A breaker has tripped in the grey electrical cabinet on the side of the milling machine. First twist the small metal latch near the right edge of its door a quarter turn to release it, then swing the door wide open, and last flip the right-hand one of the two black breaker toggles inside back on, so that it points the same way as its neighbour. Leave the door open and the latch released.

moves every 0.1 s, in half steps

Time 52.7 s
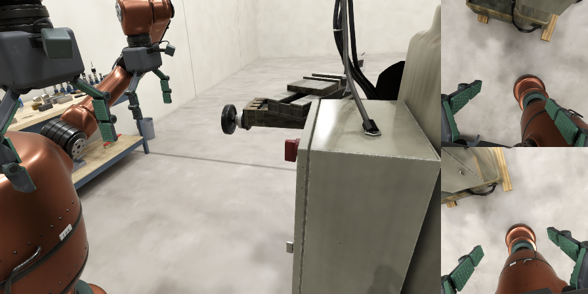C526 R440544337500600500462500408138e366498295 L444558438500600500462500408138e414532509

R500500500500500500460
R508508503499500496460
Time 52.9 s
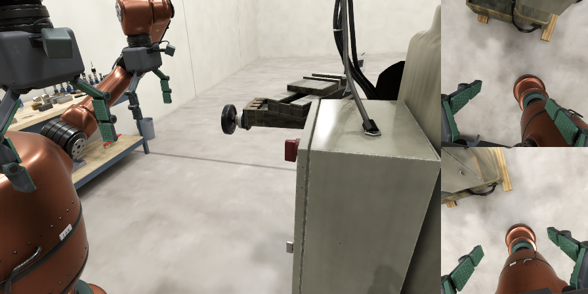C526 R440544337500600500462500408137e366498295 L444558438500600500462500408138e414532509

R519522507496500487460
R534542515489500476460
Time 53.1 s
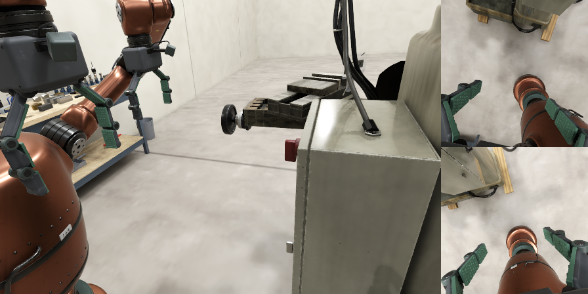C526 R442546337504600499462500408122e366498295 L444558438500600500462500408138e414532509

R547558521487500466460e495500493 L498498500
R555568526484500459460e499502496
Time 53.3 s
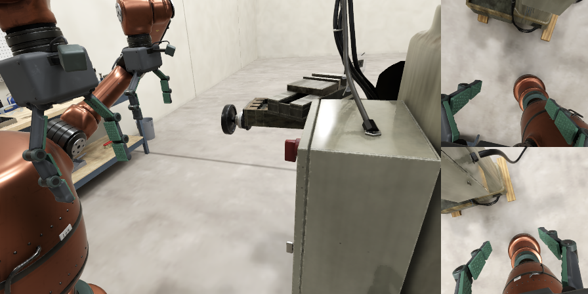C526 R446552339515599494462500408104e365498295 L444558438500600500462500408138e414532509

R558572529484498457460e498500500
R556572528484498457460e498494514
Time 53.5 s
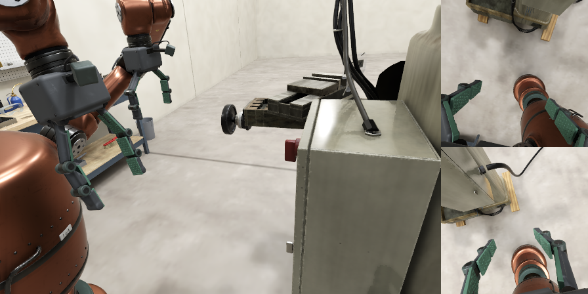C526 R450557341524596490462500408091e365498295 L444558438500600500462500408138e414533509

R554572530484498455460e508496515
R552570532484500455460e515498520
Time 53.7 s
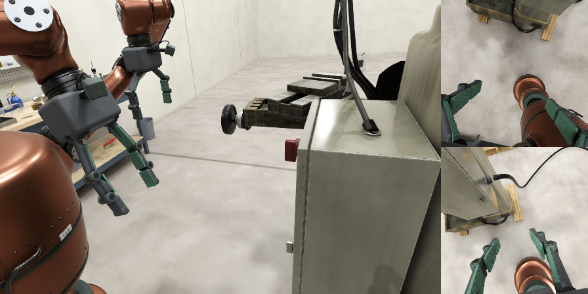C526 R457565344540590484462500407068e365498297 L444558438500600500462500408138e414532509

R552572532484500455460
R554572530484500457462e525498550
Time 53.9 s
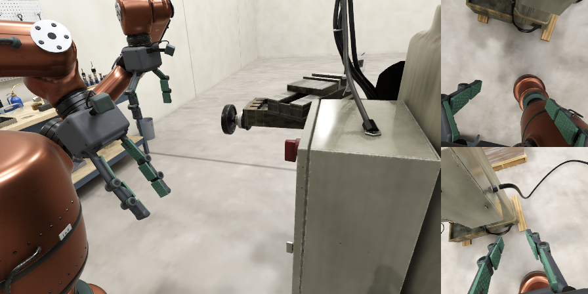C526 R461571347551583479462500407050e367498299 L444558438500600500462500408138e414532509

R554572530482498457500e534502559
R554572530482498457500e547510565
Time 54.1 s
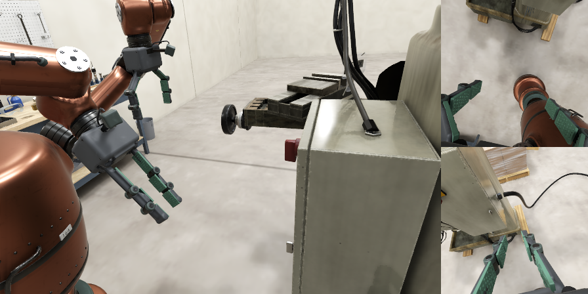C526 R466578350562575475462500407032e370498304 L444558438500600500462500408138e414533509

R556572528482500455500e558518575
R558572529484500455500
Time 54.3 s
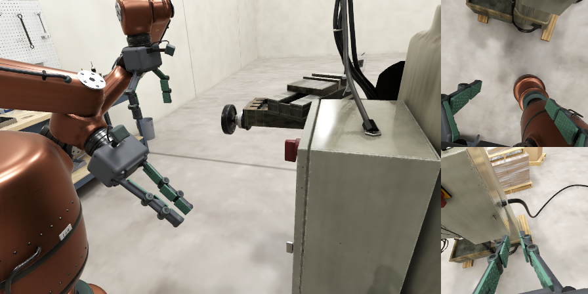C526 R471584352571564471462500407025e375499310 L444558438500600500462500408138e414532509

R563572527484500455500
R567570526482500457500
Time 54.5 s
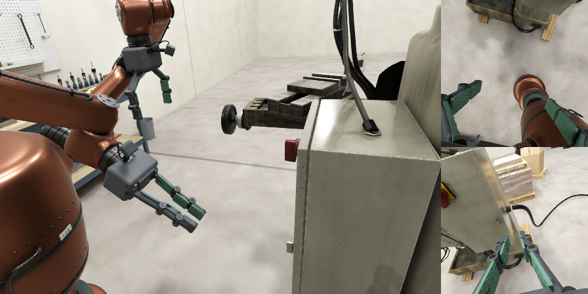C526 R477591355579553468463500407025e381501319 L444558438500600500462500408138e414532509

R569570524482500457500
R573570523482500455500
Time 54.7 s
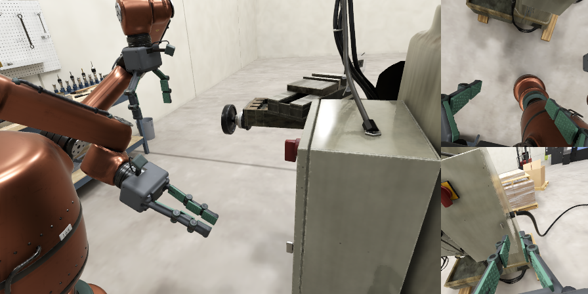C526 R483597357585541466462500407025e387506331 L444558438500600500462500408138e414532509

R578572519482500455500
R582570518482498455500
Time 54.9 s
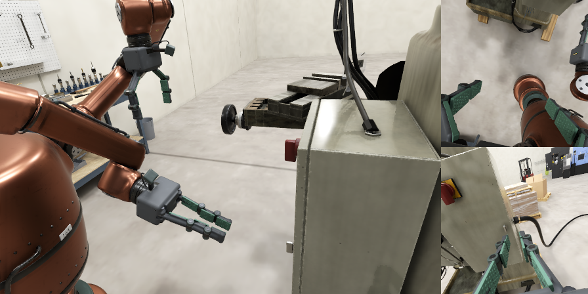C526 R489602358588531464462500407025e394514341 L444558438500600500462500408138e414532509

R588570517482498455500
R581562514486498460500
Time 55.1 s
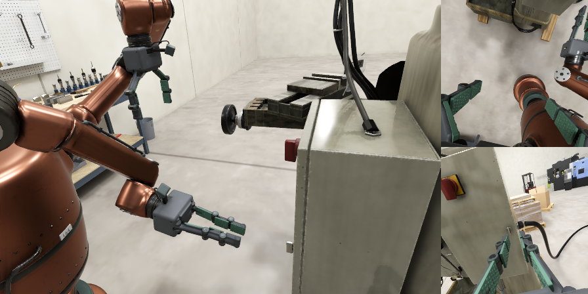C526 R498610360592513463463500407025e400525349 L444558438500600500462500408138e414532509

R569550512489500466500
R546530507493500479500
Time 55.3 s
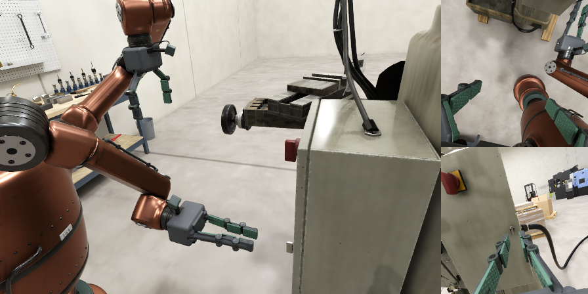C526 R505615361593503463463500407025e405537355 L444558438500600500462500408138e414532509

R522514503496500487500
hold
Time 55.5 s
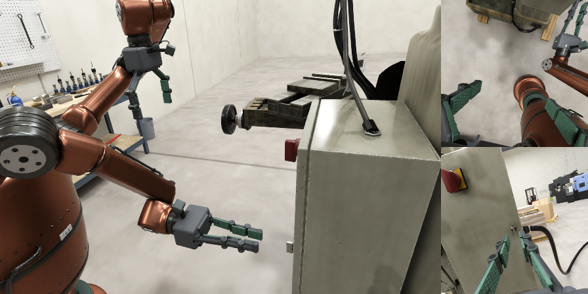C526 R506616361593501463463500407025e407542356 L444558438500600500462500408138e414532509

hold
hold
hold
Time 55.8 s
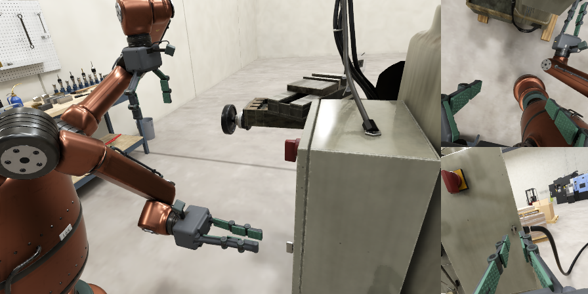C526 R506616361593500463463500407025e407543357 L444558438500600500462500408138e414532509

hold
R498498498
hold
R498498498
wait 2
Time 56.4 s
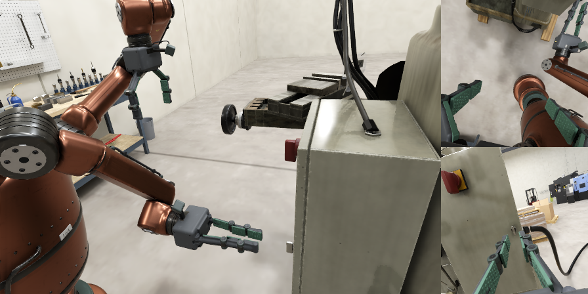C526 R506616361593500463463500407025e407542357 L444558438500600500462500408138e414532509

R504498499
R527498492500502500500
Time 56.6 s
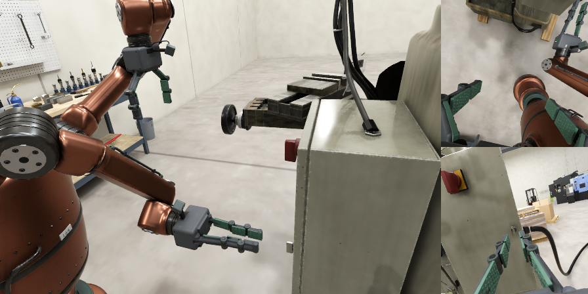C526 R506615361593500463463500407025e407542357 L444558438500600500462500408138e414532509

R555500484
R568500476
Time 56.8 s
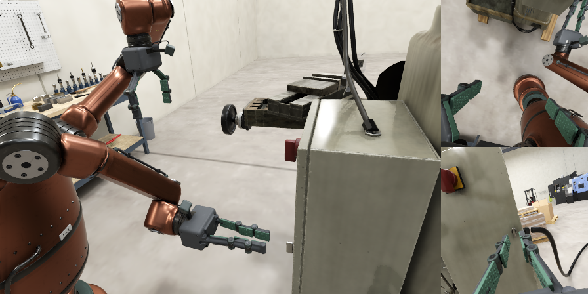C526 R512615359592500462462500408025e408544356 L444558438500600500462500408138e414532509

R566500475
R550498479500500500500
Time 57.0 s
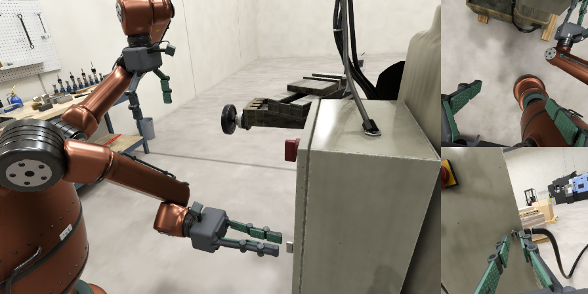C526 R517616358592500462462500408025e410547354 L444558438500600500462500408138e414532509

R533498485
R520498491
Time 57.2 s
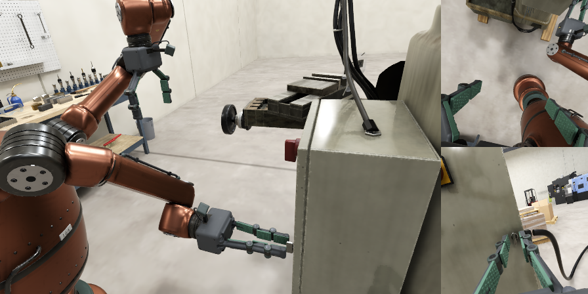C526 R520615356592499461461500408025e411549353 L444558438500600500462500408138e414532509

R511500496
hold
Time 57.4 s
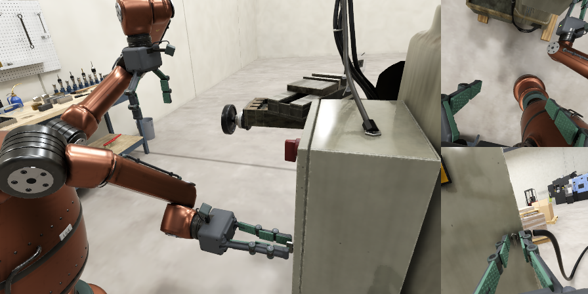C526 R522615356592500462462500408025e411550352 L444558438500600500462500408138e414532509

hold
hold
R498500500500500500475
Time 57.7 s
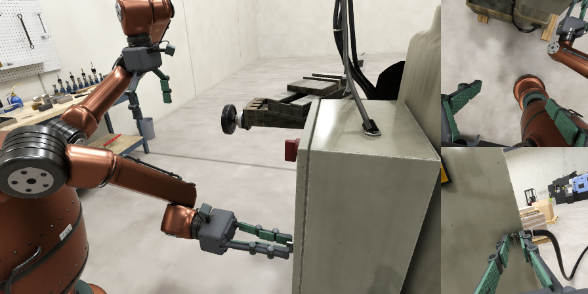C526 R522616356592500462462500408025e411550352 L444558438500600500462500408138e414532509

hold
hold
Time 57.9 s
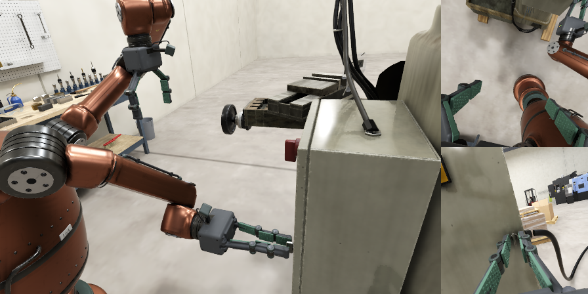C526 R522616356592500462462500408018e411550352 L444558438500600500462500408138e414532509

hold
hold
